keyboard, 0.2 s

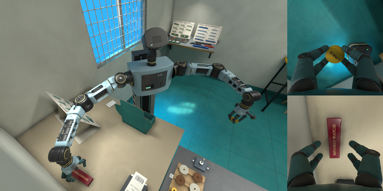R -387 828 274, 1 100 1, 44 -1 90, 67, tips 19 -42 131, 19 41 131, -19 42 131, -19 -42 131. L 657 757 590, 0 100 -1, -95 0 -30, 30, tips 18 23 130, 19 -23 131, -19 -24 131, -19 24 131. Base. Camera 1711, 0 67 75, 100 0 0

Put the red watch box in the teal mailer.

R> f1 L> x15
